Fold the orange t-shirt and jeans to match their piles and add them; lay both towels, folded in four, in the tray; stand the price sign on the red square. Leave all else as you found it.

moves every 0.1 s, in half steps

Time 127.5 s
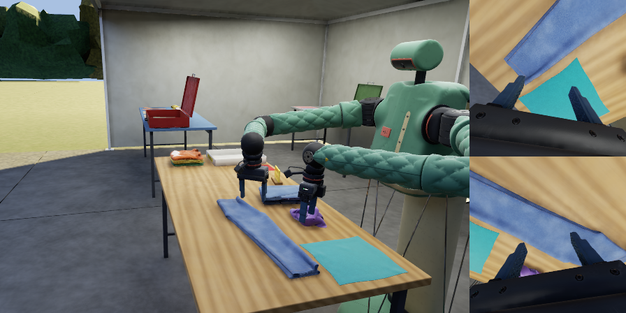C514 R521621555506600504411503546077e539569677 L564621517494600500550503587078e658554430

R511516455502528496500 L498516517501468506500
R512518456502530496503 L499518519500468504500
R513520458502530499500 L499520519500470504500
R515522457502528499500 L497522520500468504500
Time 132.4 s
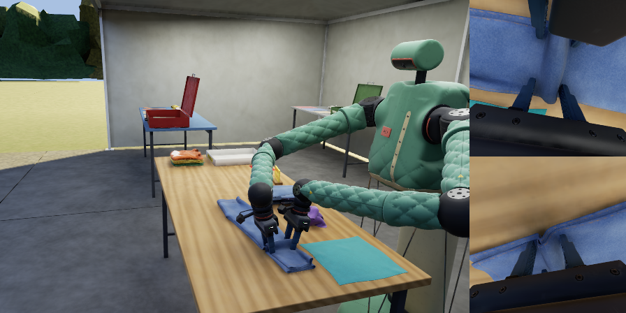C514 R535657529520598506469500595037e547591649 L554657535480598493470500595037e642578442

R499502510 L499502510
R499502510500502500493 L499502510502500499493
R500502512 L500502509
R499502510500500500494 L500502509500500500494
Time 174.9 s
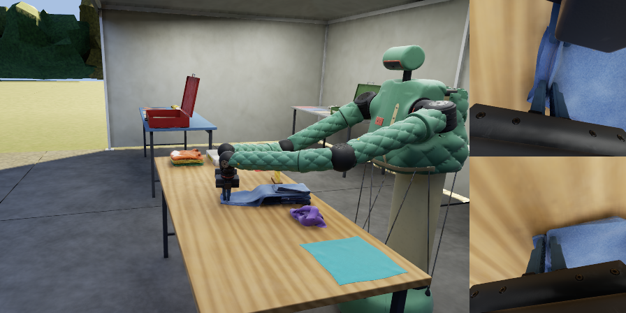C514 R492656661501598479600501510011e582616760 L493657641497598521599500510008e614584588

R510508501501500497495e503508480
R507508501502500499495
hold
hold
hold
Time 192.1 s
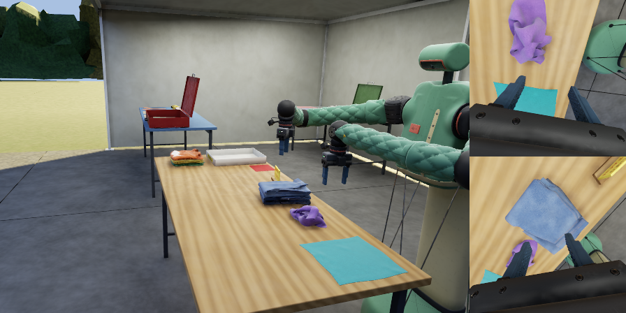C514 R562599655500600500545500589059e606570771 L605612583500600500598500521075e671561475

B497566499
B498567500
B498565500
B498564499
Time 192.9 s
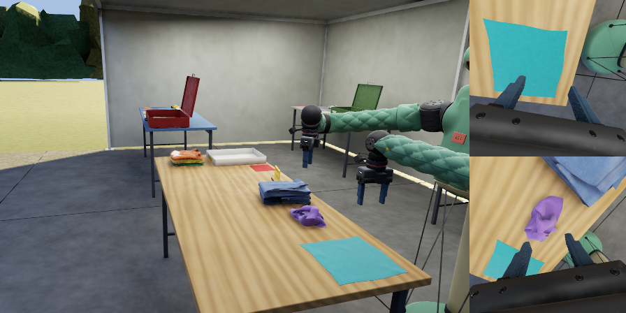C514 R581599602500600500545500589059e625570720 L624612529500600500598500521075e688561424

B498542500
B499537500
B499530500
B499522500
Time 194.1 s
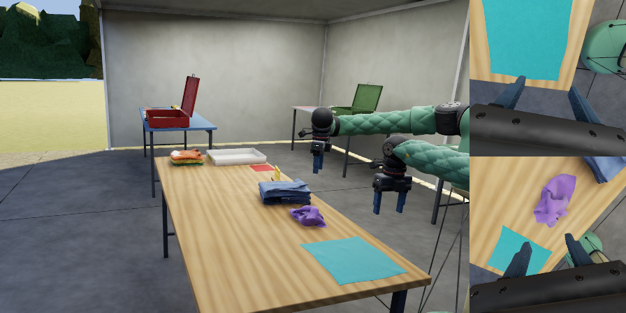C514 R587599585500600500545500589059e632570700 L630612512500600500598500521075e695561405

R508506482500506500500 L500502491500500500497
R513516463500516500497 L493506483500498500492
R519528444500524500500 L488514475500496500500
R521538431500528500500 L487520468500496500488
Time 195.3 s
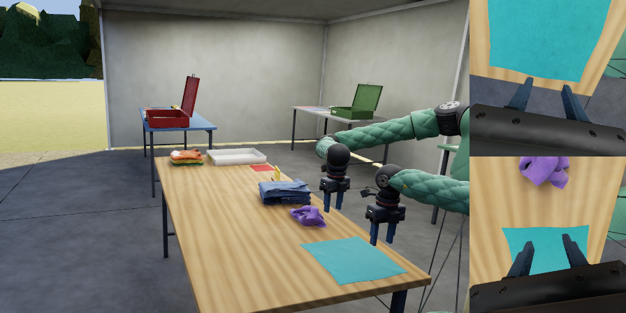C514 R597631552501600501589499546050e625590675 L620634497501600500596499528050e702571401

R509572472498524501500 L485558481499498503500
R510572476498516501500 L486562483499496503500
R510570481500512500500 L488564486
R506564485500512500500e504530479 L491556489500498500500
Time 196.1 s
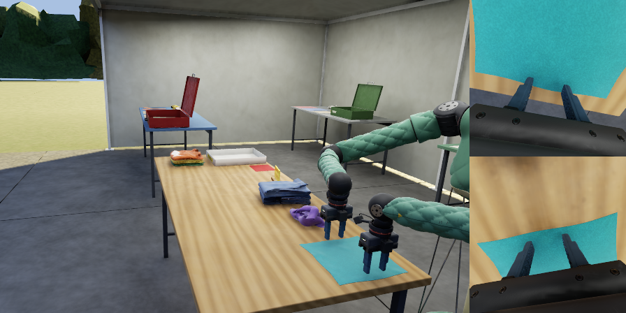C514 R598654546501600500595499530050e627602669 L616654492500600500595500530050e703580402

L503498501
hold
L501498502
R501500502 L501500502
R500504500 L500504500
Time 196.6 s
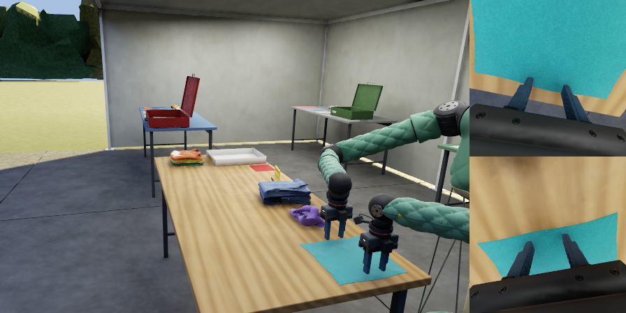C514 R598654546501600500595499530050e627602669 L616654492500600500595500530050e703580402

R500508500 L500508500
R499510498 L501510502
R499510498 L501510502
R498510501 L500510500e491502508
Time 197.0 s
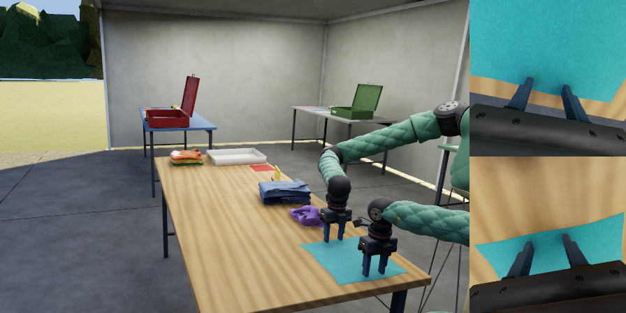C514 R598657546501600500595499530050e628604668 L615657492500600500595500530050e703581403

R498510501 L502510499e492502507
R500508500 L501506502
R500506500 L501504502
R501504502 L501504502
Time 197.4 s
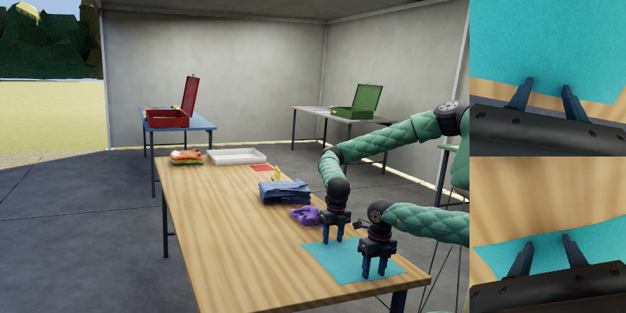C514 R597659546500600500595500530050e628604668 L615659492500600500595500530050e703581403

hold
hold
R501504502500500500493 L503504501500500500493
hold
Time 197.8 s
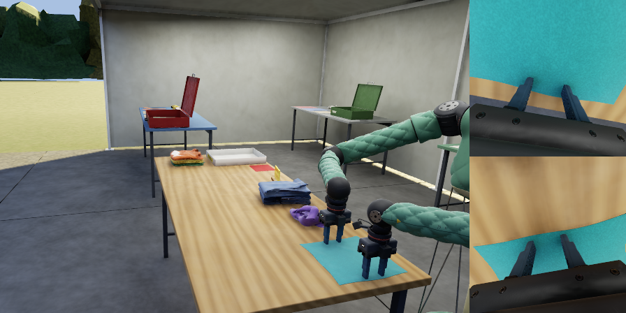C514 R597659546500600500595500530045e628604668 L615659492500600500595500530050e703581403

hold
hold
R503504501500500500495 L500504500500500500494
hold
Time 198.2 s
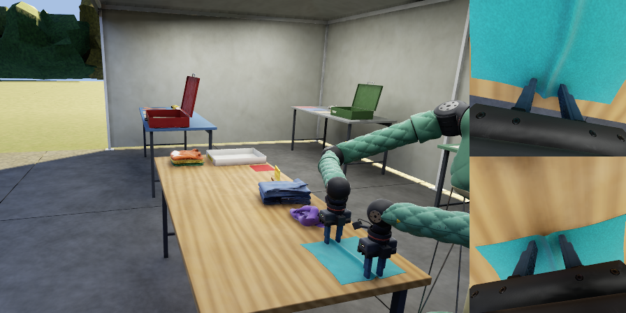C514 R597659546500600500595500530039e628604668 L615659492500600500595500530038e703581403

hold
hold
R503504501500500500494 L503504501500500500495
hold
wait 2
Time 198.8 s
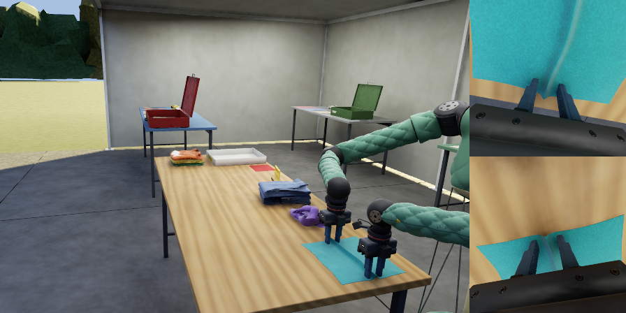C514 R597659546500600500595500531033e628604668 L615659492500600500595500530033e703581403

R503504501500500500495 L503504501500500500495
hold
hold
hold
R503504501500500500495 L502504499500500500494
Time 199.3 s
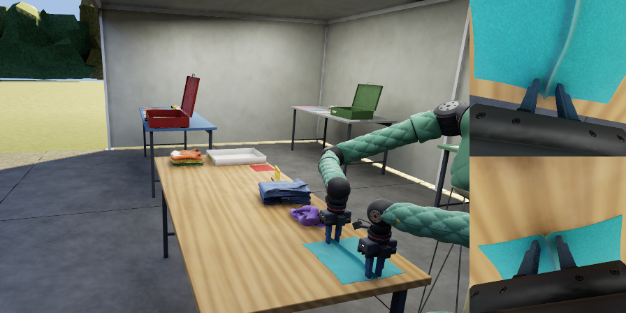C514 R597659546500600500595500531024e628604668 L615659492500600500595500530022e703581403

hold
hold
hold
R501504502500500500493 L503504501500500500495
hold
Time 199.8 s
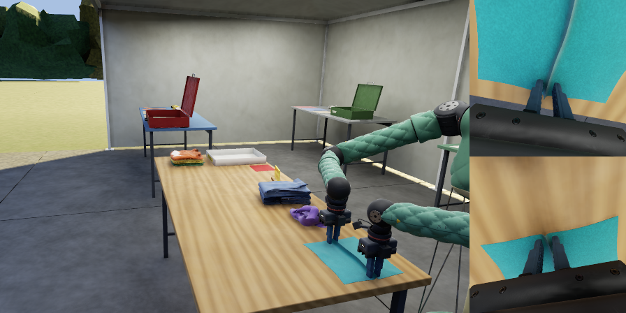C514 R597659546500600500595500531017e628604668 L615659492500600500595500530018e703581403

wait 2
R503504501500502500495 L503504501500500500494
hold
R503504501500500500500
hold
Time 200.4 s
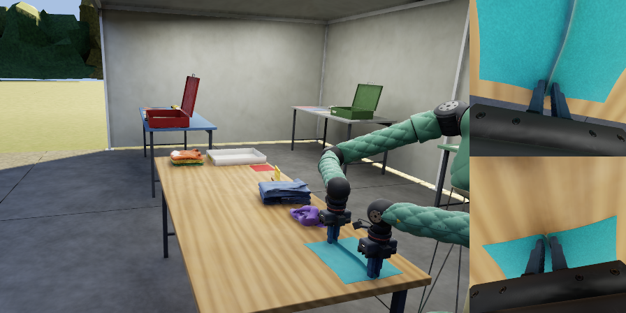C514 R597659546500600500595500530012e628604668 L615659492500600500595500530012e703581403

R503504501500500500494 L500504500500500500494
R503504501500500500494 L500504500500500500494
L503504501
L503504501500500500495
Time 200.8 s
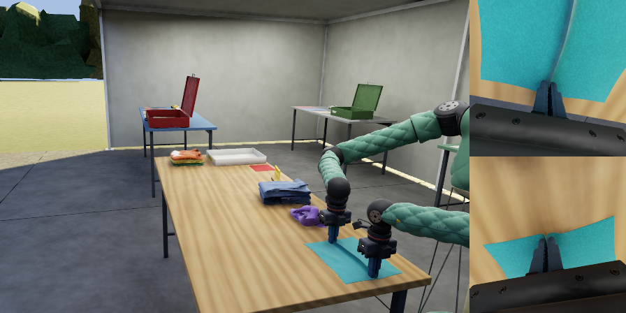C514 R597659546500600500595500530004e628604668 L615659492500600500595500530003e703581403

hold
hold
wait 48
R501494502 L503494501
R501480502 L502480499
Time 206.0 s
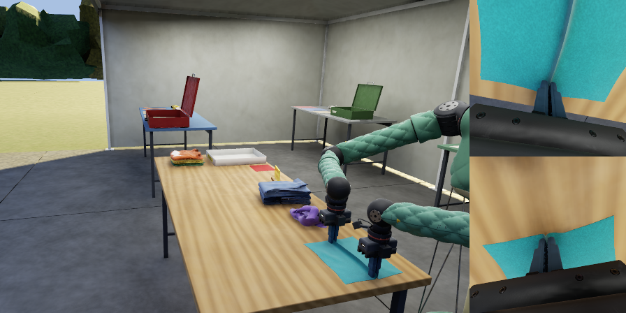C514 R597658546500600500595500530003e628604668 L615658492500600500595500530002e703581403

R498462501500500500495 L497462499
R496450500 L496450498
R493448499 L494448497
R490450499 L492450498
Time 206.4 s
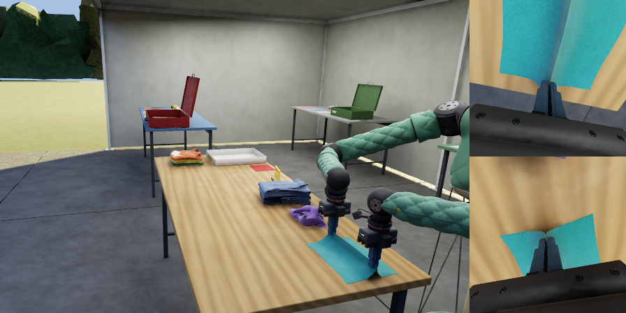C514 R595648545500600500595500530003e626601668 L613648491500600500595500530002e702577402

R487452498499500503500 L488452495499500503500
R484452495498500505500 L485454494498500505500
R481452495499500507500 L481452495498500508500e489476501
R478452494498500508500 L477450492498500508500
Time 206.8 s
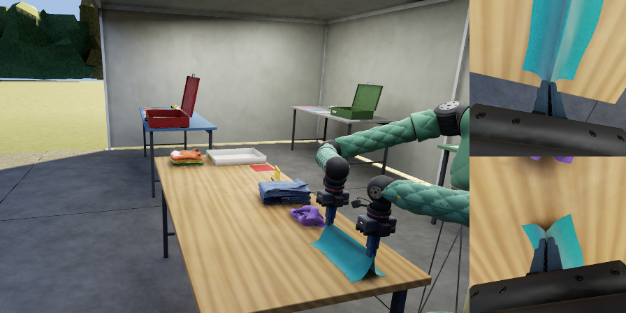C514 R591638544496600499595504530003e624596667 L609638490495600499595505530002e702572402

R473452492498500508500 L474452490497500506500
R471458493497500506500 L472460491497500506500
R470466492497500506500 L469466490498500508500
R467472491498500508500 L467470491498500508500
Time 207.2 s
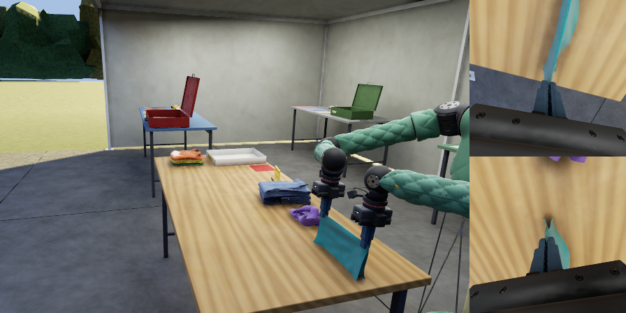C514 R584630542491600497595510530003e622592665 L603630487490600498595510530002e700568402

R464476488499500507500 L464474488498500508500
R461480488499500507500e487484477 L461478488496498509500
R461484488498500508500 L463484487
R466486492498500508500 L466488489498500505500
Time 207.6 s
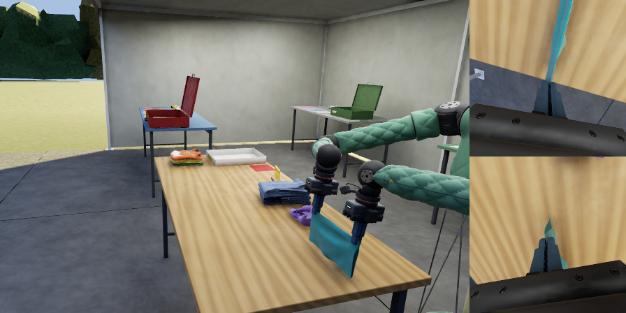C514 R576626539486599496594515530003e619589662 L594626485486599496594515530002e697566404

R473490492498500505500 L473492492498500505500
R482494496 L483494494498500504500
R492496498499500503500 L494496497
R498496501
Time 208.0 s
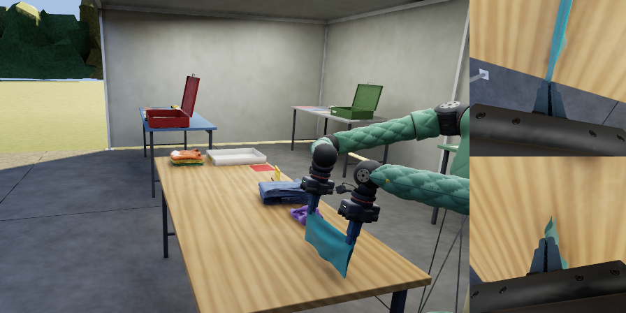C514 R572626538484599495594517530003e619588660 L590626483484599495594517530002e696566405

hold
hold
hold
hold
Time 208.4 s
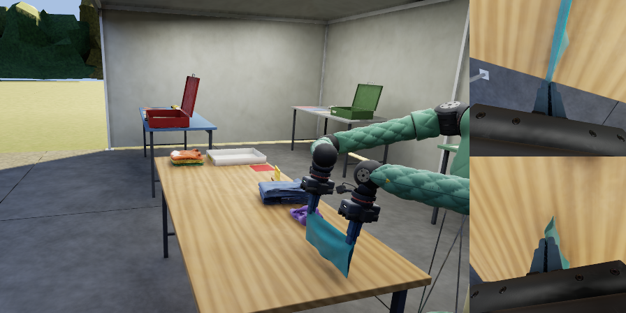C514 R572626538484599495594517530003e619588660 L590626483484599495594517530002e696566404

hold
hold
hold
hold
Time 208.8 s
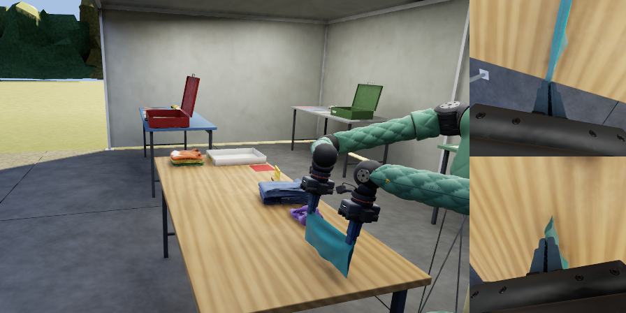C514 R572626538484599495594517530003e619588660 L590626483484599495594517530002e696566405

hold
hold
hold
hold
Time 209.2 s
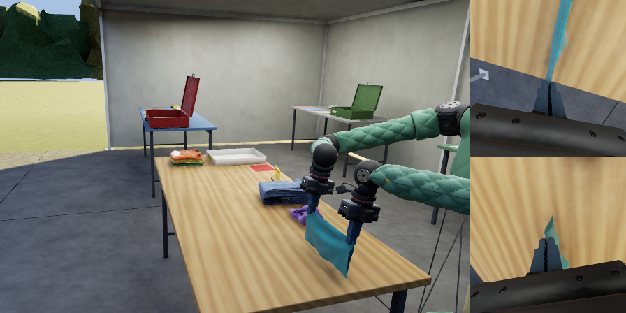C514 R572626538484599495594517530003e619588660 L590626483484599495594517530002e696566405

hold
hold
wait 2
R504504502 L503504501499500503500
R506514503499500503500 L505514502
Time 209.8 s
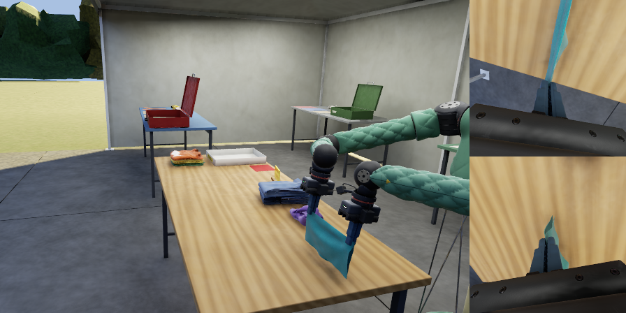C514 R572627538484598495594517530003e619588661 L590627484483598495594518530002e696566404

R511522503 L511522503499500503500
R515526506500500504500 L514526504498500504500e501514502
R517526506498500505500 L516526505498500505500e501512502
R520522507498500505500 L519520505498500505500
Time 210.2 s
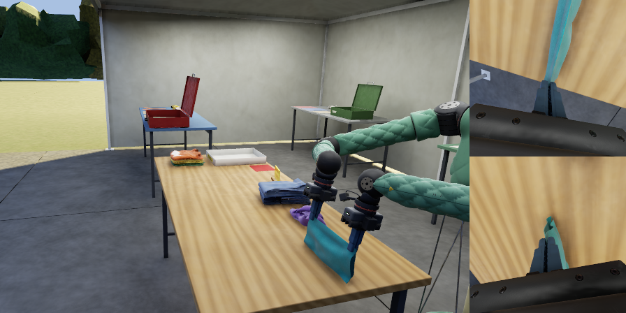C514 R575633539480598494593521530003e621591663 L593633484480598494593521530002e698568404

R525516507498500508500 L525516507498500508500
R527514508497500511500 L527514508496500509500
R531512510497500511500 L533512509496500509500
R532512512496500509500 L534512511497500511500
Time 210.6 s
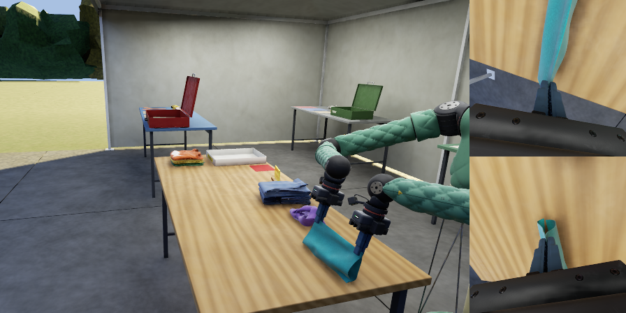C514 R581636541473596491591528529003e623594667 L599637486473596492592528529002e701570401

R532512512496500509500 L533512509497500511500
R531512510499500510500 L531512510497500511500
R528514509497500511500 L531514510497500511500
R528518509497500511500 L530516508495500512500
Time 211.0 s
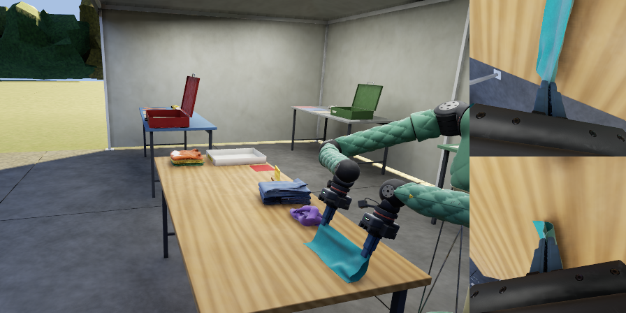C514 R587640543466593489589536528003e626597672 L606640488465593490589536528002e706573399

R528518509497500511500 L527518508495500512500
R528518509496500514500e511512512 L527518508495500512500
R528518509496502514500 L527518508497500511500
R526518510497500511500 L526518509497500511500
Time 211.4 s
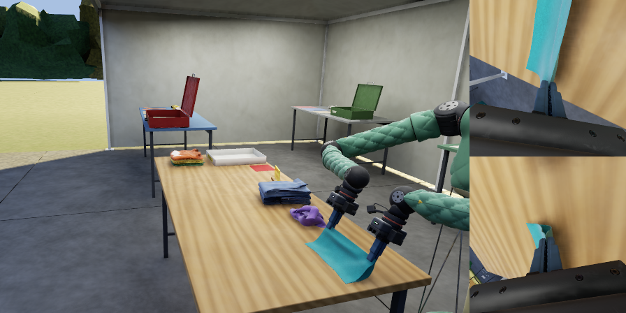C514 R593645545458590487585544527003e629600677 L611645490457590487585544527002e709577398

R526520509497500511500 L526518510495500512500
R526518509496500514500 L527520508495500512500e507516501
R526520509496500514500 L527520508496500514500
R526518509496500514500 L526518509496500514500
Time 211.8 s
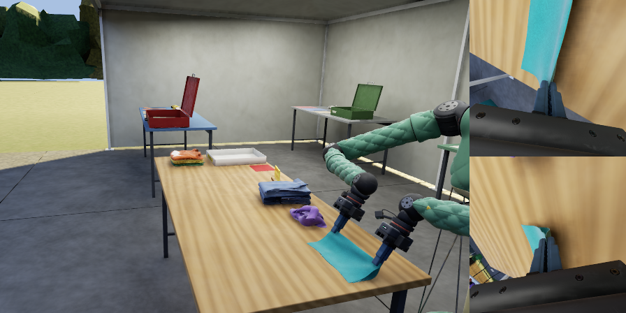C514 R598649546449585484581553526003e633603680 L617649492449585484581553526002e712580397

R526520510496500514500 L527520508496500514500
R526518509496500514500 L525520507496500514500
R523518508496500514500e511514507 L523518508495500512500
R520516507497500511500 L522516506494498510500
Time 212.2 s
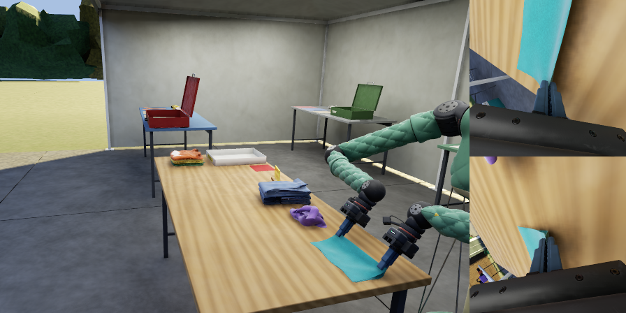C514 R604654548441579481575561524003e637607684 L622654494442579482575561524002e716586397

R515510506498500508500 L516510505496500509500
R511508503498502505500 L511506503498500505500
L505502502499500503500
hold
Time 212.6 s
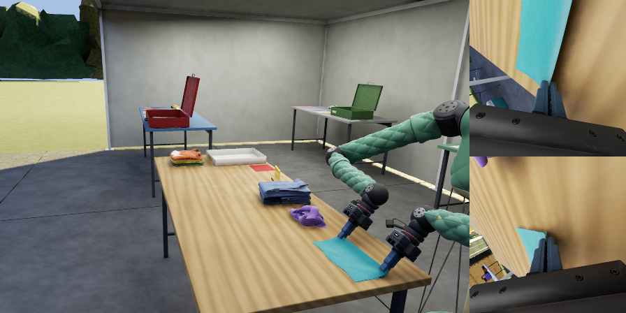C514 R605656548439577481573564523003e638609684 L623656494439577481573564523002e717588397

R501496502
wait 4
L503498498
hold
hold
L502496499
hold
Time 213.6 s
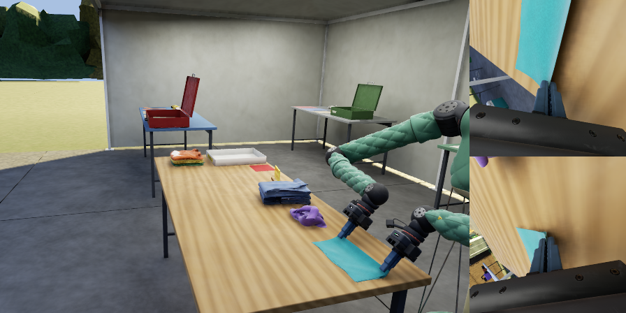C514 R605655548439577481573564523003e638609685 L624656494439577481573564523002e717588397

R501498502500500500515 L502496499500500500514
R501496502500500500506 L503496501500500500506
R504496502501500502505 L503496501498500501511
R505494502 L503494501
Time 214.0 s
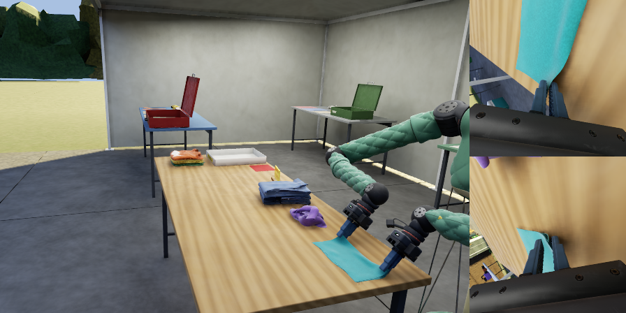C514 R606655549439577481573564523007e638609685 L624655494439577481573564523007e717588397

R504494500498500501504 L503494501500500500513
hold
R503496501500500500500 L503496501
hold
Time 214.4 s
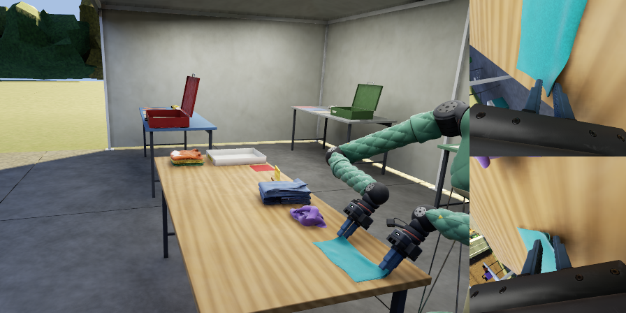C514 R606655549439577481573564523020e638609685 L624655494439577481573564523020e717588396

hold
hold
R512494505 L515494506
R526490509502500499500 L526490509e498496501
R534482511501500497500 L534482511501500497500
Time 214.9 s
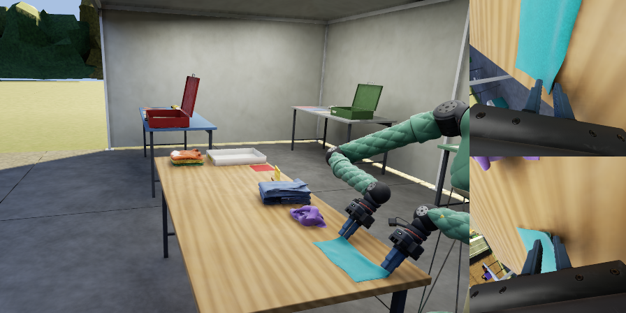C514 R608654549439577481573564523020e639609686 L627654495439577481573564523020e718587396

R534472511502500495500 L534472511502500495500
R527462508505500488500e486480499 L528462509505500488500
R519454505505500481500 L519454505505500481500
R511450503508500477500 L511450503508500477500
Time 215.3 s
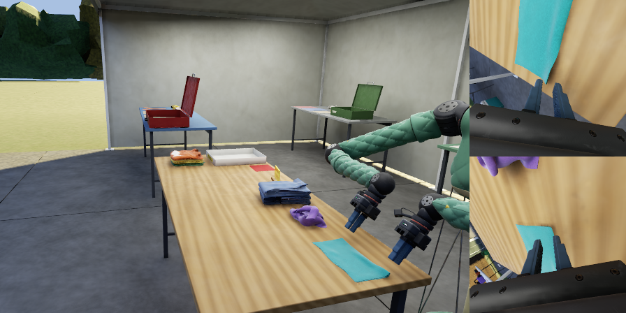C514 R614646551446582483579557525020e637605686 L632646496446582483578557525020e718583395

R505448502509500474500 L506448503509500474500
R499448498508500473500 L498446501508500473500
R495450498508500473500e473470476 L493452499508500473500
R489450497509500472500e471468473 L489450497508500473500
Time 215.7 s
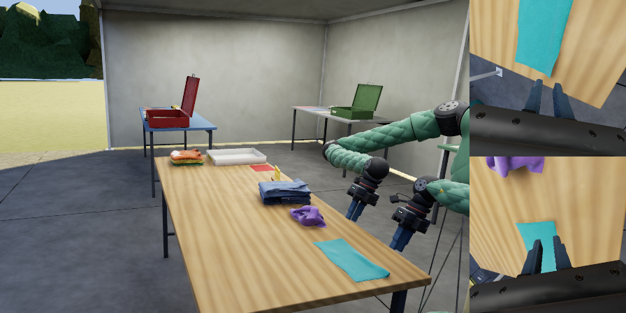C514 R614636551464592488588538528020e632599682 L632636496463592489588538528020e715575394

R484450495509500472500e473474469 L484450495508500473500
R480454493507500475500e476478470 L481456495509500474500
R481464495507500480500 L480464493506498478500
R484472495506500485500 L484472495505500484500
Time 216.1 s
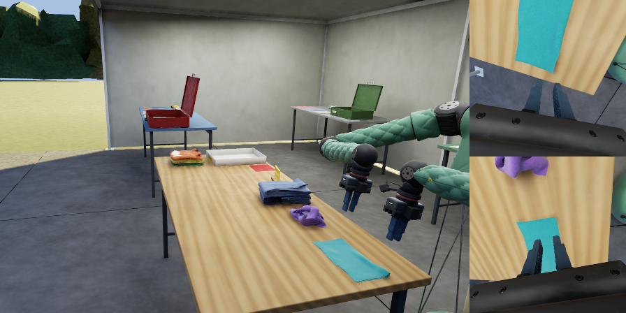C514 R610627550480598494593521530020e627594677 L628628495480598494593521529020e710569395

R488478495503500489500 L487476498503500489500
L495486498502500495500
hold
R503498501500500500500
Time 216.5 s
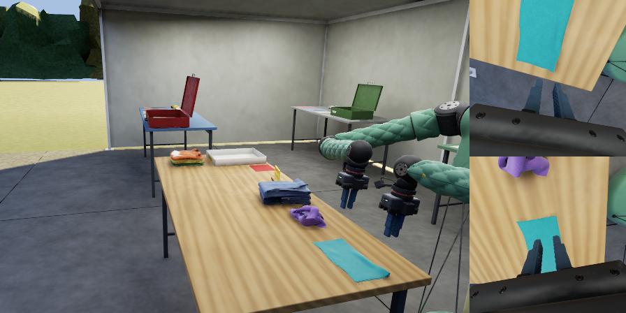C514 R608624549487599496594514530020e625592675 L626624495487599496594514530020e709567396

R501496502 L503498501
hold
hold
R500500500
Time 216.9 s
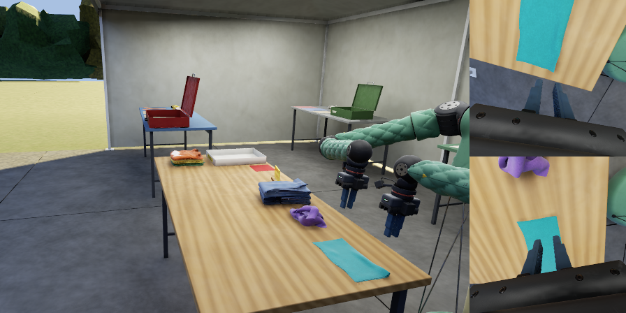C514 R608624549487599496594514530020e625592675 L626624495487599496594514530020e709567396

L503500501
hold
hold
hold
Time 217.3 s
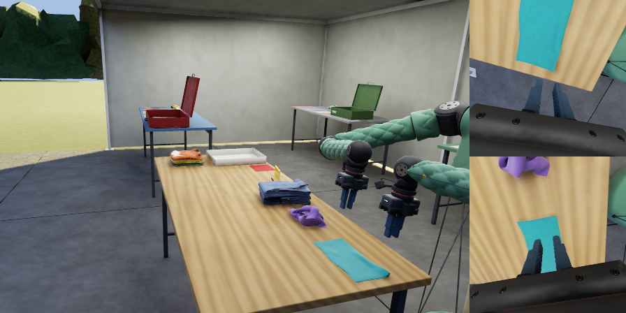C514 R607624549487599496594514530020e625592675 L626625494487599496594514530020e709568396

R494498494499494498500 L504496507502492499500
R486498487501486497505 L505498513503484501506e487504510
R478500478500478496500 L506500519504478500500
R473502469499470494509 L507500524506472499509
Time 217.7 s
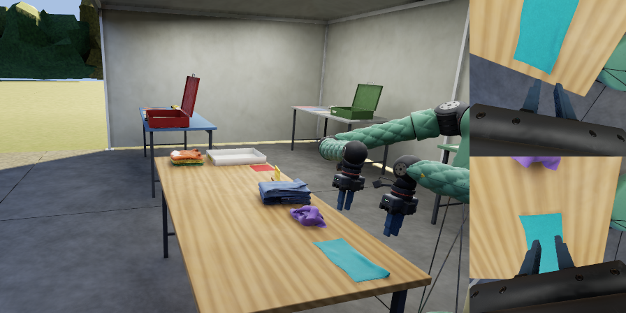C514 R603625545491599494590511542029e624592672 L627625498488599497590513543029e707568397

R472502467501468493500 L507502524507470501500
R472502467501468493503 L505502525507468501504
R473504469499468494500 L505504525508468498500
R477506472499468494504 L504506523508470498503
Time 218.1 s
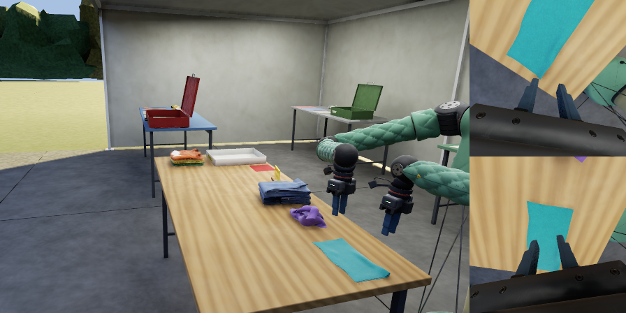C514 R597626538498600493577506563036e621591665 L627626503489599500577509563036e705572399

R480506472500468496500 L501508522507470501500
R482506471499468494503 L499508523507468501503
R483508473501468493500 L499510523506468499500e484518516
R485510474501468493504 L498510522506468499504
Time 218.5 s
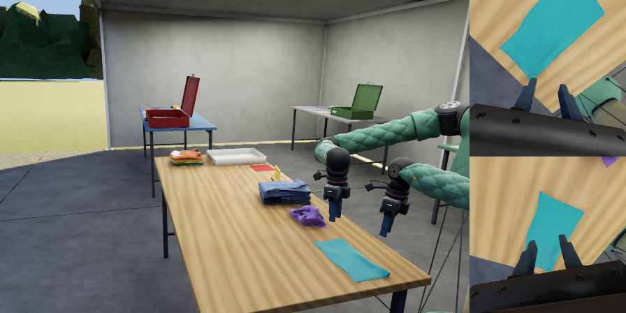C514 R593629532505600494559502580043e619591658 L627629508489599502559505580043e703576402

R490510474499468494500 L497510520507468501500
R494512478499468494503 L497512520507468501503
R497512479500468496500 L497512523504470500500
R498514480500468496500 L497514523504468500500
